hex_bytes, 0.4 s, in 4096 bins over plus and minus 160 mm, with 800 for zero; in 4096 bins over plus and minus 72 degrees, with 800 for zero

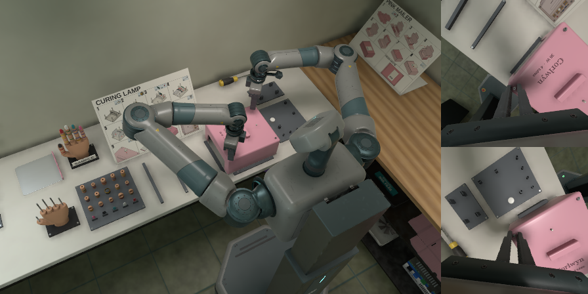R 201 1338 1153, 0 100 0, -20 0 -98, 15. L 99 1339 883, 1 100 -1, 25 0 97, 15. Base. Camera 1464, 3 82 57, 100 -4 0

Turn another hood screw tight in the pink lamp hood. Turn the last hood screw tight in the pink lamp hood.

7FE8087FA8067F77CEFFF8017F97FC7FF7FF7DAFF0800800800
